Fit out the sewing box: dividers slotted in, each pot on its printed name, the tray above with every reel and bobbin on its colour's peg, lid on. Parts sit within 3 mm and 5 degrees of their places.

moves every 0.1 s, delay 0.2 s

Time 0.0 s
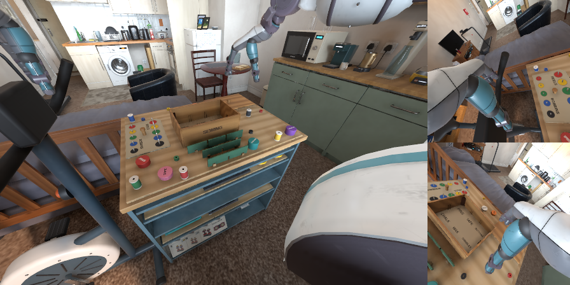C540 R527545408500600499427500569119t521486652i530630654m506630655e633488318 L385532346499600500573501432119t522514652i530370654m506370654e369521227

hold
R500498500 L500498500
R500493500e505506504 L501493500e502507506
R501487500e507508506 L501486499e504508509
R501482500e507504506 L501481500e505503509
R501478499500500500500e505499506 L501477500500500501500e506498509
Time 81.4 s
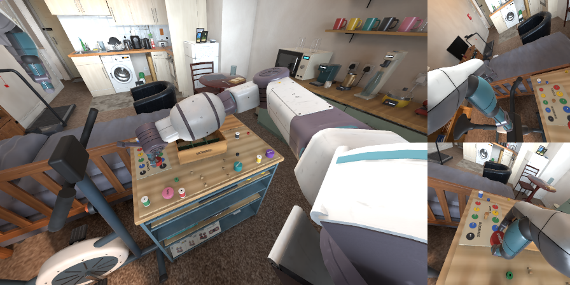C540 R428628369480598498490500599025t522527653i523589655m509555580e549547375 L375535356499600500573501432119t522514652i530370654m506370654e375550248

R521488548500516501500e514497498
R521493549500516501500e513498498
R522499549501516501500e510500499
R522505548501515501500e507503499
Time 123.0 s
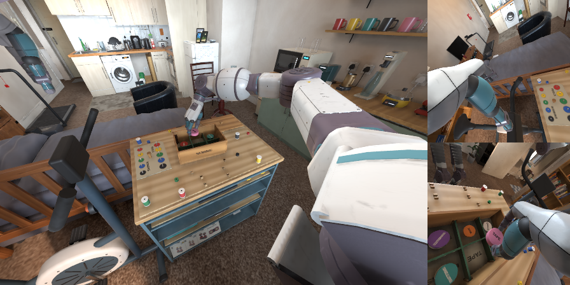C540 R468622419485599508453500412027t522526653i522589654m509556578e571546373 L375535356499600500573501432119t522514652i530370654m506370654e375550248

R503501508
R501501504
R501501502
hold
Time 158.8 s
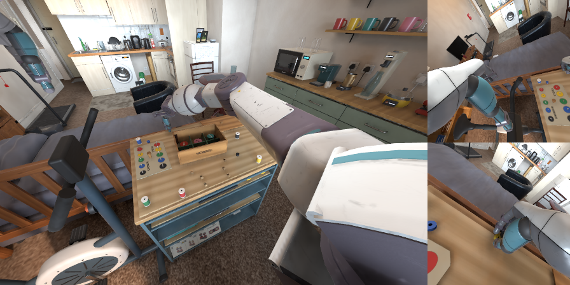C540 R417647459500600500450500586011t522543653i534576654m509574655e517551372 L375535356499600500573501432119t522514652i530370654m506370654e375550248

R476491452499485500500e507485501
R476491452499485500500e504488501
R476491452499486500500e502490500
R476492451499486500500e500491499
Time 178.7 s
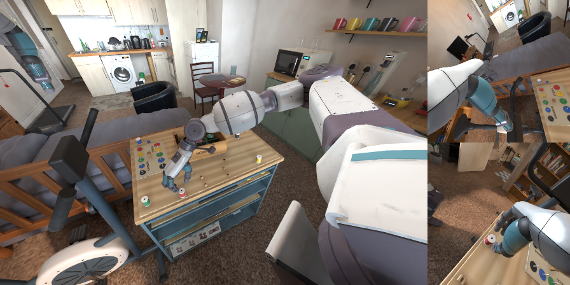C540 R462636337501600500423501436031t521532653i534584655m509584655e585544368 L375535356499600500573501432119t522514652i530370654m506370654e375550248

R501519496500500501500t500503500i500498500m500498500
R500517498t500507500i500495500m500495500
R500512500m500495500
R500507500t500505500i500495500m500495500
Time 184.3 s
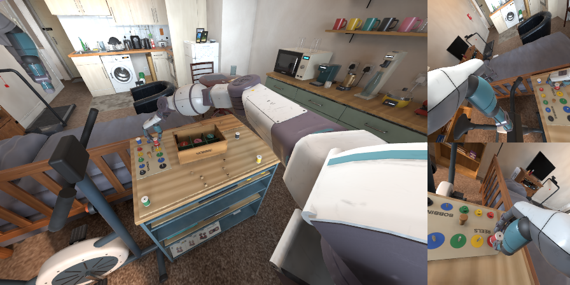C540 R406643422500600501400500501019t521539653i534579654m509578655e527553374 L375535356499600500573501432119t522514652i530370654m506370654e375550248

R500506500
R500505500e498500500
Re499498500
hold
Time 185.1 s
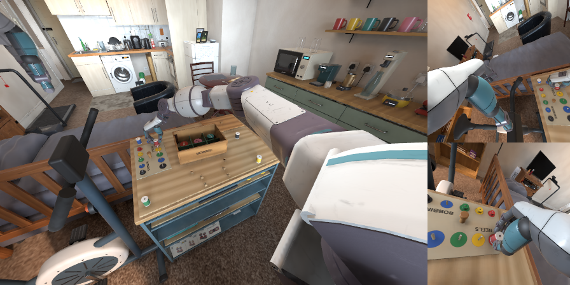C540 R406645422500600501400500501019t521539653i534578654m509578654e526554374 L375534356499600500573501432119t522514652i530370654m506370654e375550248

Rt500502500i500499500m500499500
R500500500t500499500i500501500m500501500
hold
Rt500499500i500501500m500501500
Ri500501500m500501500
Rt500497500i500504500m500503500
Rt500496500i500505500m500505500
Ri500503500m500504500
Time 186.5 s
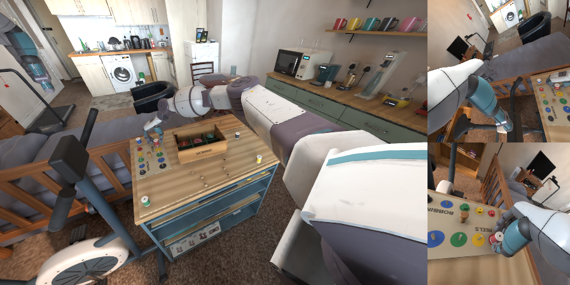C540 R406645422500600501400500501031t521533653i534584654m509584655e526554374 L375535356499600500573501432119t522514652i530370654m506370654e375550248

R500499500
R500491500
R500481499
R502471491
R504469481t500499500e517474503
R507479466e521474503
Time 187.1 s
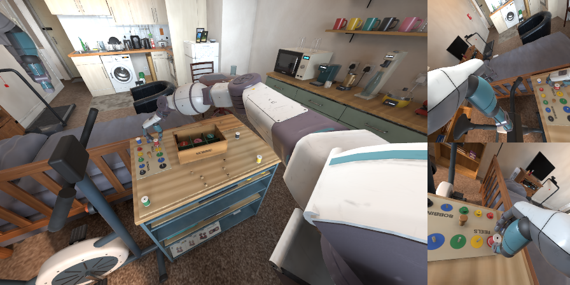C540 R406640422500600501400500501031t521533653i534584654m509584655e527552374 L375535356499600500573501432119t522514652i530370654m506370654e375550248

R510493454e524477502
R511502448e522480501
R510502448e518480500
R510502448e515480499
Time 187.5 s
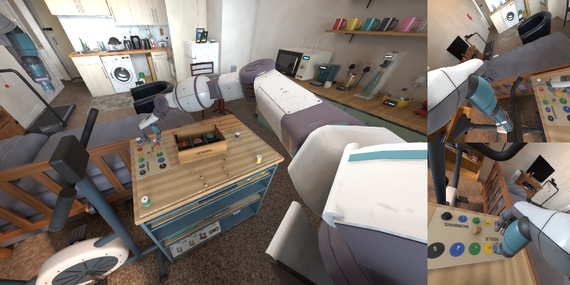C540 R410634406500600501400500501032t521532653i534584654m509584655e536542375 L375535356499600500573501432119t522514652i530370654m506370654e375550249

R511503448e513489500
R510501448e514495500
R512503448e514499500
R510499449499499500500e514504500
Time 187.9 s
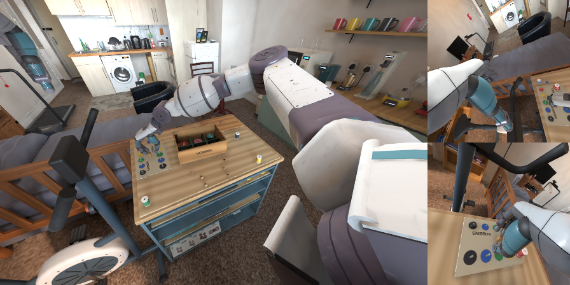C540 R415634384500600501400500501032t521532653i534584654m509584655e544533375 L375535356499600500573501432119t522514652i530370654m506370654e375550248

R511503448e510507500
R511503448499500499500
R509500448
R511504448
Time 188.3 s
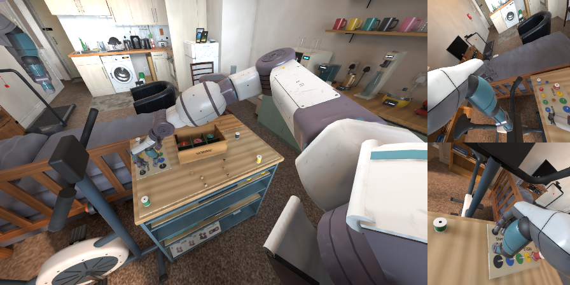C540 R419635362500600501400500500032t521532653i534584654m509584655e549535375 L375535356499600500573501432119t522514652i530370654m506370654e375551248

R511503450e502507501
R510502452
R509502457
R506500471
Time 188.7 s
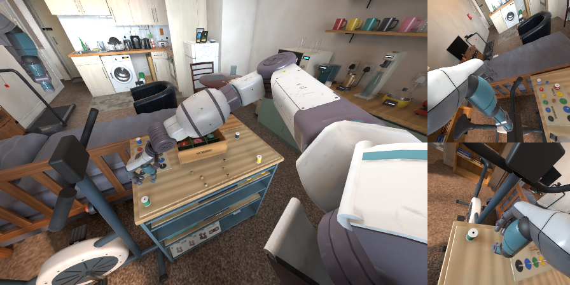C540 R424636339500600501400500501032t521532653i534584654m509584655e551537375 L375535356499600500573501432119t522514652i530370654m506370654e375550248

R503501483
R502501492
R501501496
hold
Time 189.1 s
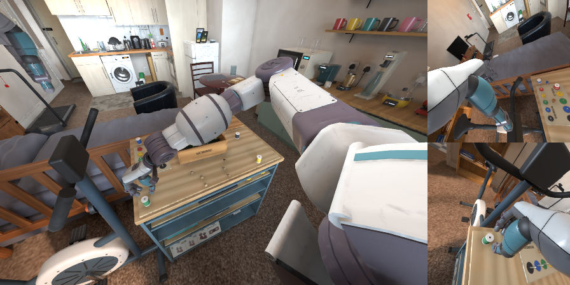C540 R426636328500600501400500501032t521532653i534584654m509584655e550541376 L375534356499600500573501432119t522514652i530370654m506370654e375550249

R500500499
hold
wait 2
R498507497
R497513494499500500500e491506500
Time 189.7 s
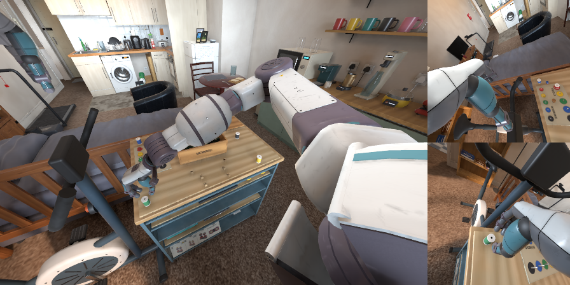C540 R427636327500600501400500501032t521532653i534584654m509584655e550541375 L375535356499600500573501432119t522514652i530370654m506370654e375550248

R497518494
R497519495t500501500i500499500m500498500
R499518497t500505500i500495500m500495500
R500513500m500495500
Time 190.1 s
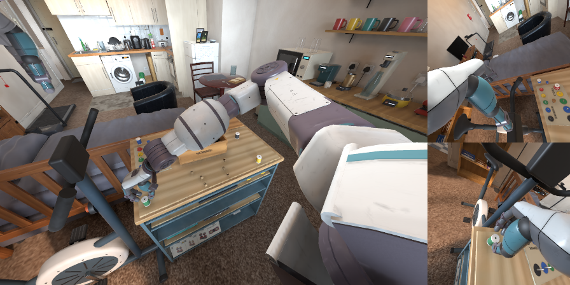C540 R425642325501600500400501500032t521532653i534584654m509584655e547544376 L375535356499600500573501432119t522514652i530370654m506370654e375550248

R500507500500500500500t500504500i500495500m500495500
Rt500504500i500495500m500495500
Ri500495500m500495500
Rt500499500i499495500m500499500
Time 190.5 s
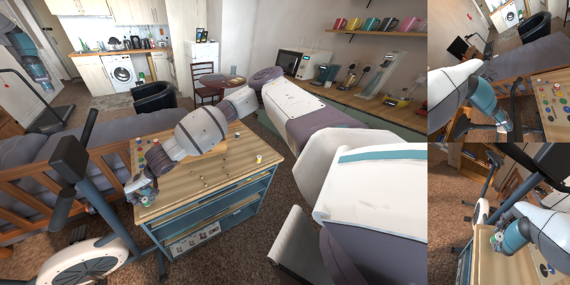C540 R425647325501600500400501500022t521536653i534578655m509579655e545548375 L375535356499600500573501432119t522514652i530370654m506370654e375550248

Rt500503499i499499499m500498499
Rt501507498i499499499m500497498
R500499501t501509498
R500491502
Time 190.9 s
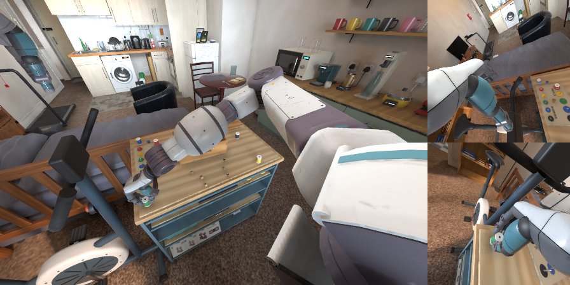C540 R425647325501600500400501500020t521536653i534576655m509576655e545548376 L375535356499600500573501432119t522514652i530370654m506370654e375550248

R499483506500501500500i500497499
R498483522500505500500m500496499e507485500
R496487540500509500500
R495490549500510500500
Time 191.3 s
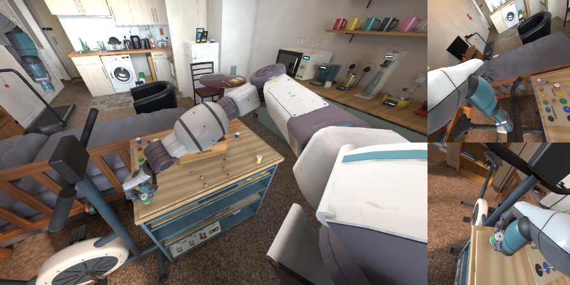C540 R425642327501600500400501502019t522538653i534577654m509577655e546546376 L375535356499600500573501432119t522514652i530370654m506370654e375550248

R495491552500511500500
R495492552500511500500t500508498i499496499m500496498e506492499
R494491552501511500500
R494490551501511500500
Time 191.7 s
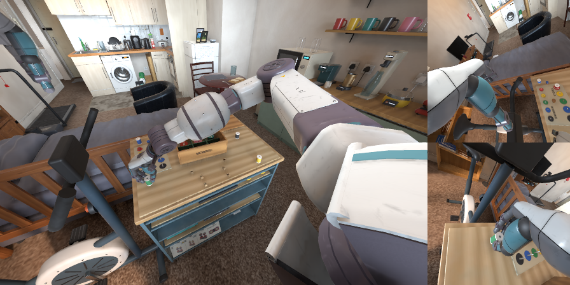C540 R423638348500600499402501518019t522537653i534576654m509577655e551541375 L375535356499600500573501432119t522514652i530370654m506370654e375550248

R496492551500511500500t501509498m500495498
R495491552501511500500e499495500
R495492552501512500500e496494500
R494491551501512500500e494496500
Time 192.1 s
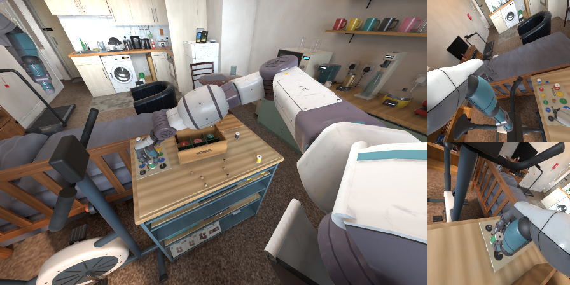C540 R420634370500600499406501533019t521538653i534576654m509577654e553539375 L375535356499600500573501432119t522514652i530370654m506370654e375550248

R494492550501511500500e494497500
R495501544501511500500e489503501
R497510536501511500500e489507501
R499513521501508500500e491508501
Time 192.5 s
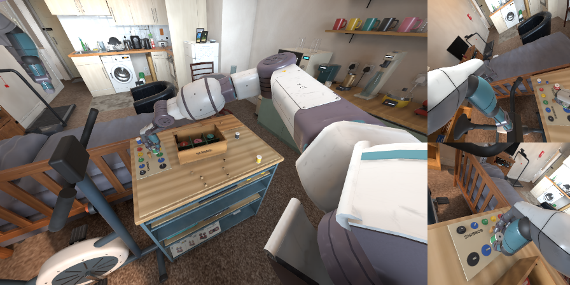C540 R418631392501600499413501549019t522538653i534576654m509577654e550537375 L375535356499600500573501432119t522514652i530370654m506370654e375550248

R499509509501504501500e495504500
R501509501501502500500
R500504500
hold
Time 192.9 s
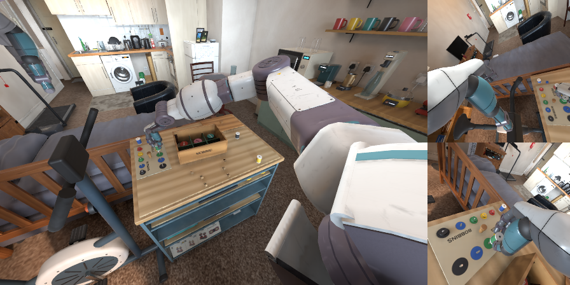C540 R418636400501600499418501557019t522538653i534576654m509577654e547540375 L375535356499600500573501432119t522514652i530370654m506370654e375551248

hold
hold
hold
hold
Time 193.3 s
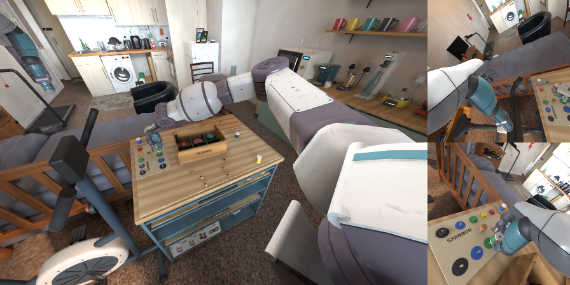C540 R417637400501600500418500558019t522538653i534576654m509577654e546540375 L375535356499600500573501432119t522514652i530370654m506370654e375550248

R500501499
R499503498
R498505498500500501500
R499505500
R500506501
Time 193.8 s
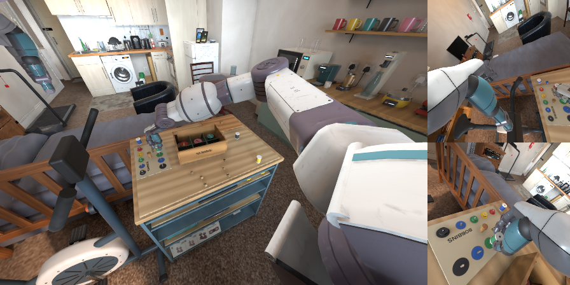C540 R417638400500600500418500558019t522538653i534576654m509577654e546541376 L375535356499600500573501432119t522514652i530370654m506370654e375550248

R500505501
R500506500
R500505500
R500506500
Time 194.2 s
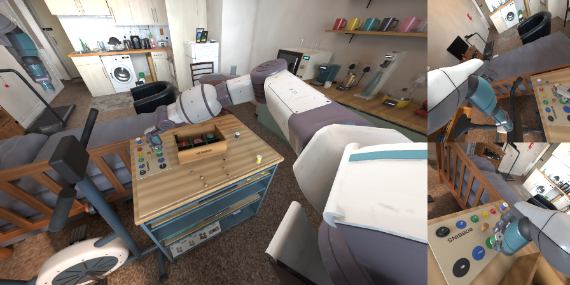C540 R417640400500600500418500558019t522538653i534576654m509577654e546542376 L375535356499600500573501432119t522514652i530370654m506370654e375550248

R500506500
R500506500
R500506500
R500506500
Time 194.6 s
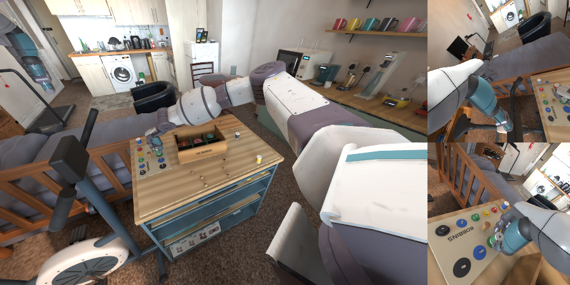C540 R417642400500600500418500558019t522538653i534576654m509577654e545544376 L375535356499600500573501432119t522514652i530370654m506370654e375550248

R500506500
R500505501
R500504500
R500502500
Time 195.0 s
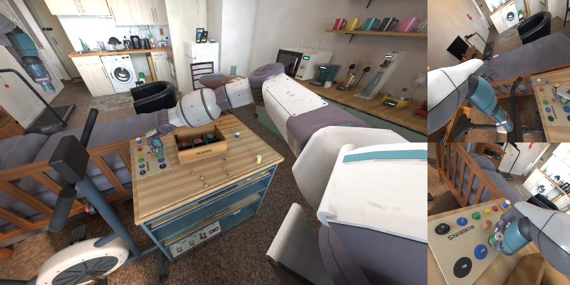C540 R417645400500600500418500558019t522538653i534576654m509577654e545545376 L375535356499600500573501432119t522514652i530370654m506370654e375550248

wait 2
Rt500508498i500497499m499496498
Rt500503500i500499500m500498500
Rt500499500i500501500m500501500
hold
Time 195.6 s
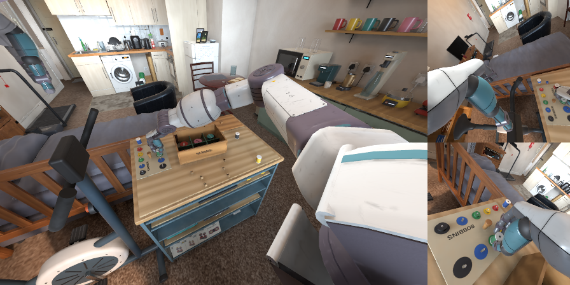C540 R417646400500600500418500558019t522538653i534576654m509577654e545546376 L375535356499600500573501432119t522514652i530370654m506370654e375550248

Rt500499500i500501500
Ri500501500m500501500
Rt500498500i500503500m500503500
Rt500496500i500505500m500505500
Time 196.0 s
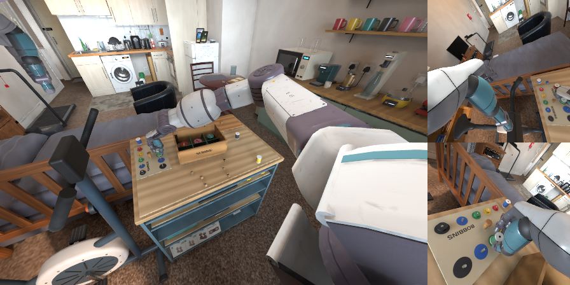C540 R417646400500600500418500558022t521536653i534578655m509578655e545546376 L375535356499600500573501432119t522514652i530370654m506370654e375550248

hold
Rt500498500m500503500
hold
Ri500501500
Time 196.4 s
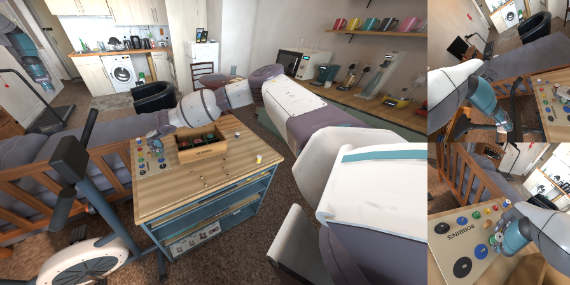C540 R417646400500600500418500558029t521532653i534582655m509582655e545546376 L375535356499600500573501432119t522514652i530370654m506370654e375550248

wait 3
R500492500e501493500
R499482500e501488500
R494471504500501500500
R487468509500502500500m500501500
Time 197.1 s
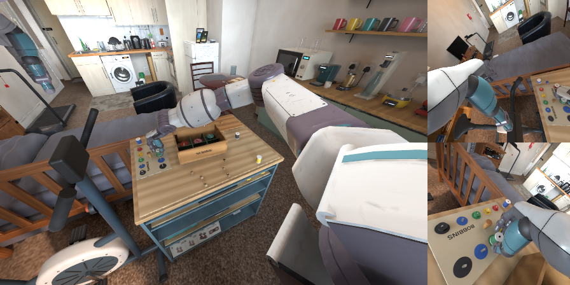C540 R417645400500600500418500558031t521532653i534584655m509583655e545545375 L375535356499600500573501432119t522514652i530370654m506370654e375550248

R475479518500504499500
R464496525500505499500e459499498
R458505529500505500500e453503496
R458505531500505500500e451507494
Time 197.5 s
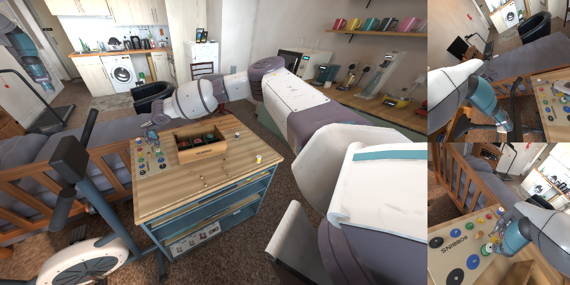C540 R411633404500600500420500560032t521532653i534584655m509584655e540540376 L375535356499600500573501432119t522514652i530370654m506370654e374551249

R459504530501505500500e450511492
R460503529501505500500e450513489
R463504526501505500500e452514487
R467503524501505501500e457514486
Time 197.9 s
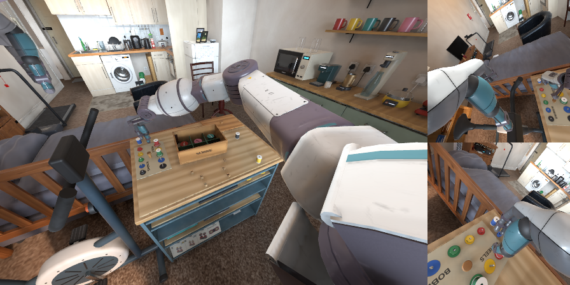C540 R394635417501600499425501566032t521532653i534584655m509584655e520543373 L375535356499600500573501432119t522514652i530370654m506370654e375550248

R477503517
R487502510502502500500
R495502505
R497500503
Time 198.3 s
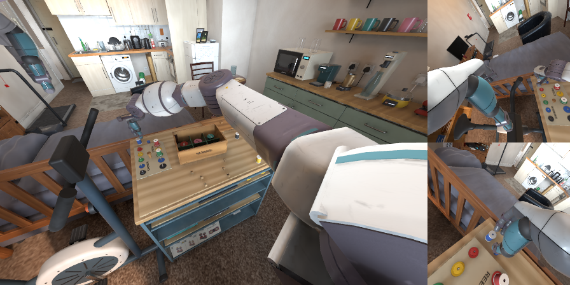C540 R380636426500600499429501570032t521532653i534584655m509584655e502549368 L375535356499600500573501432119t522514652i530370654m506370654e375550248

hold
hold
hold
hold
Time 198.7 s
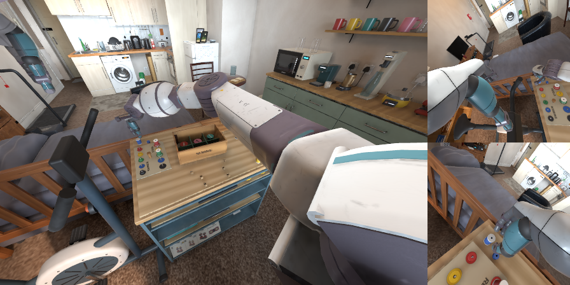C540 R378636428501600500429501571032t521532653i534584655m509584655e498550366 L375535356499600500573501432119t522514652i530370654m506370654e375550248

hold
R497506499
R495513499500500501500
R494520498
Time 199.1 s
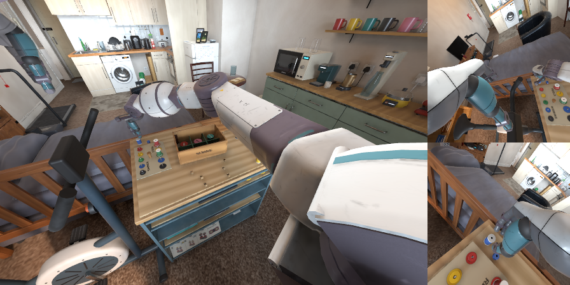C540 R378636428501600500430500571032t521532653i534584655m509584655e499550366 L375535356499600500573501432119t522514652i530370654m506370654e375550248

R496520500t500502500i499498500m500498500
R497517499t500505500i499495500m500494500
R499512500t500505500
R500507500t500505500i500495500m500494500
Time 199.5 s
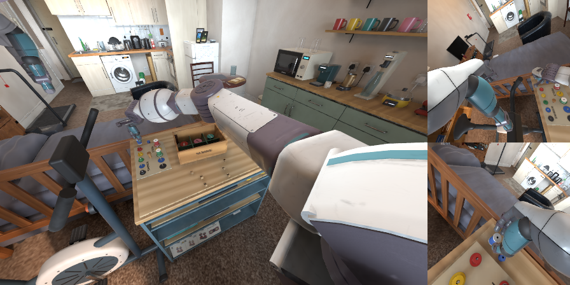C540 R376644427500600500429500571030t521533653i534583655m509583655e496555365 L375535356499600500573501432119t522514652i530370654m506370654e375550248

Rt500504500i500495500m500494500
Rt500501500i500499500m500499500
Rt501505498i500499499m499498498
Rt501509498i500498499m499498498
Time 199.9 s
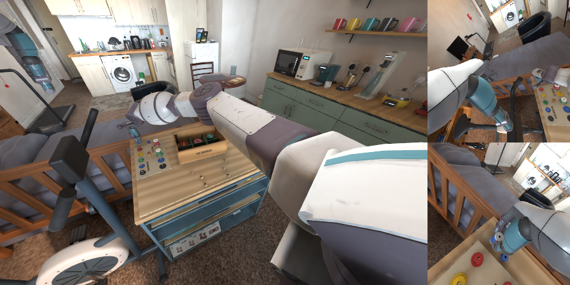C540 R375647427500600500429500571021t521536654i534577655m509577655e495557364 L375535356499600500573501432119t522514652i530370654m506370654e375550248

Rt501510497i499496499m500496498
R500498500t501508498
R501491500t500508498i499494499m500495499e501491502
R503482498
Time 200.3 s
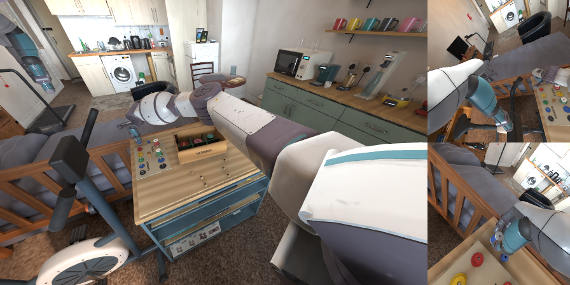C540 R375647427500600500429500571019t522539653i534578655m509577654e495557364 L375535356499600500573501432119t522514652i530370654m506370654e375550248

R512474490500496500500
R522473481499491500500
R533480474499488500500e550478518
R539489469499485500500e555482516
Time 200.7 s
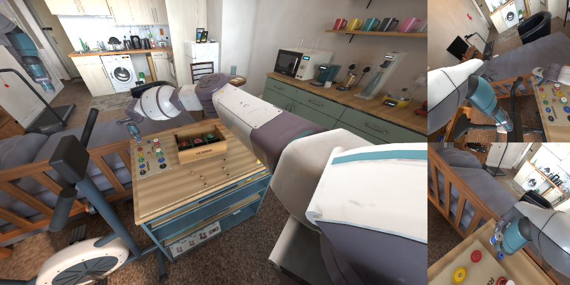C540 R379639424500600501427499568019t521538653i534577655m509577655e500551367 L375535356499600500573501432119t522514652i530370654m506370654e375550248

R542494467499484499500e556488513
R541494467499484499500e553492510
R540493466499484499500e551494507
R541494466498484499500e550494504
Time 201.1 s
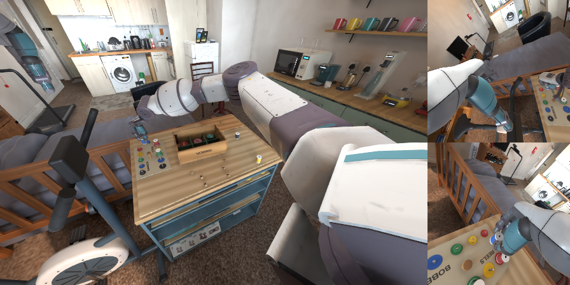C540 R395633411500600501414499551018t521538653i534577655m509577655e522543373 L375535356499600500573501432119t522514652i530370654m506370654e375550248

R541493467498485500500e548496502
R540495468498485500500e546497500
R536505471498484499500
R528512477499484499500
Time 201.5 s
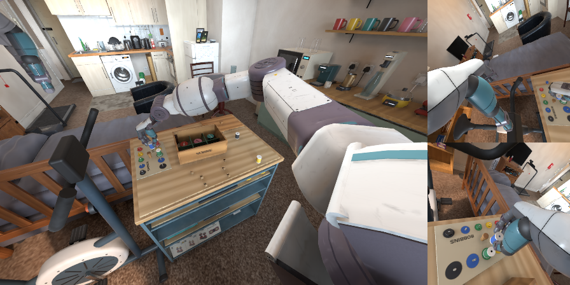C540 R412631397499600501405499530018t521538653i534577655m509577655e544540376 L375535356499600500573501432119t522514652i530370654m506370654e375550248

R516515486499488499500
R506513495499493499500
R501509499
R500505499499499499500
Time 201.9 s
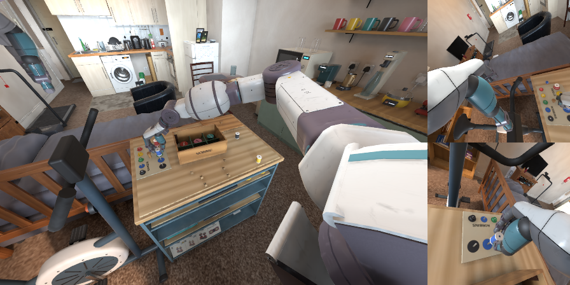C540 R422635389500600501401500511018t521538653i534577655m509577655e556543375 L375535356499600500573501432119t522514652i530370654m506370654e375550248

R501502499499499500500
R501501500t502509498i499495498m500496498
hold
hold
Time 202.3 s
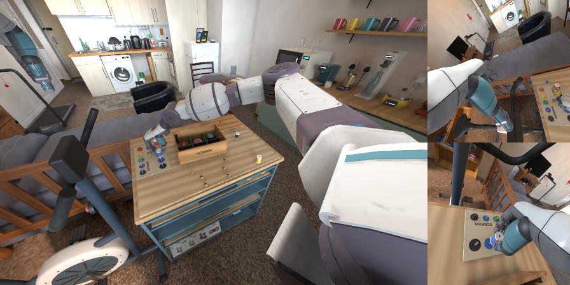C540 R423637389500600500400500509018t521538653i534577655m509577655e556544375 L375535356499600500573501432119t522514652i530370654m506370654e375550248

hold
hold
R500502500
R500505499
R499506500
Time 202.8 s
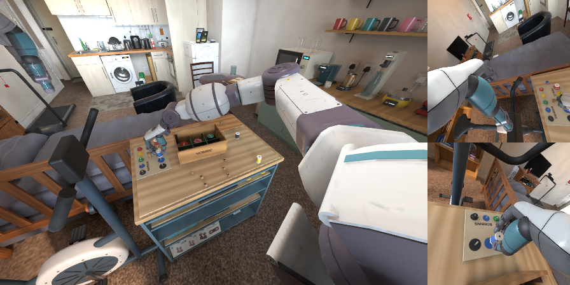C540 R423637389500600500400500509019t521538653i534577654m509576654e556544375 L375535356499600500573501432119t522514652i530370654m506370654e375550248

R498505501
R499504501
R500505500
R500506500
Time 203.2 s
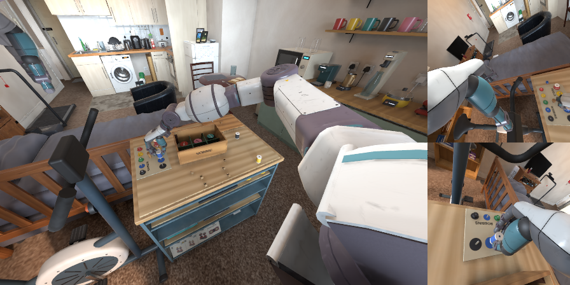C540 R423639389500600500400500509019t521538653i534577654m509576654e555545375 L375535356499600500573501432119t522514652i530370654m506370654e375550248

R500506500
R500506500e498499500
R500506500
R500505500
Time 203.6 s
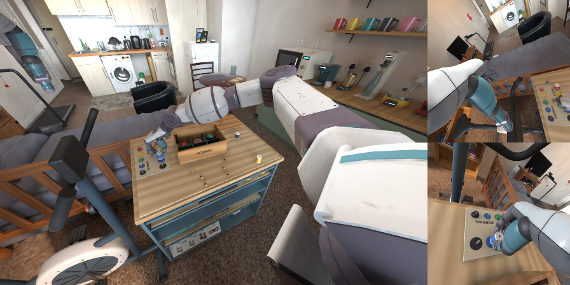C540 R422641389500600500400500509019t521538653i534577654m509576654e554546375 L375535356499600500573501432119t522514652i530370654m506370654e375550248

R500506499
R500505500
R500506500
R500505500
